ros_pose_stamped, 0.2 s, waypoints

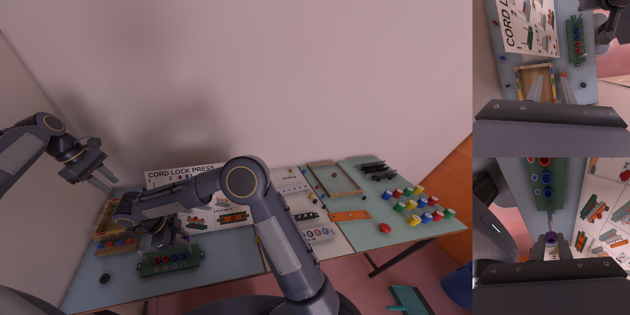R 350 111 153, -1 -42 -91, 100 -1 -1, 23. L 501 331 305, -7 -33 -94, -98 21 0, 31. Base. Camera 57 -13 736, 76 -14 -64, -18 -98 0
right_pose: {position: {x: 0.3501, y: 0.1107, z: 0.1528}, orientation: {x: 0.692, y: 0.689, z: -0.155, w: 0.151}}
right_gripper: {position: 0.0226}
left_pose: {position: {x: 0.5013, y: 0.3309, z: 0.3048}, orientation: {x: 0.620, y: -0.765, z: 0.110, w: 0.134}}
left_gripper: {position: 0.0315}
base: {forward: 0.0000, left: 0.0000, turn_left: 0.000}

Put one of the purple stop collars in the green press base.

right_pose: {position: {x: 0.3499, y: 0.1109, z: 0.1496}, orientation: {x: 0.692, y: 0.689, z: -0.155, w: 0.151}}
right_gripper: {position: 0.0000}
left_pose: {position: {x: 0.5012, y: 0.3310, z: 0.3047}, orientation: {x: 0.620, y: -0.765, z: 0.110, w: 0.133}}
